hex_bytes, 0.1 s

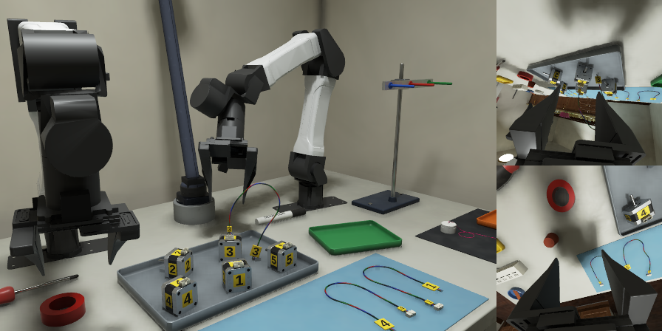R -218 239 495, -3 100 0, 91 3 42, 75. L -46 265 830, -5 76 -65, 100 5 -1, 63. Camera 366, 0 23 97, 100 1 0

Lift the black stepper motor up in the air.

8008008008008008000007E48258AC7E080B81F27F
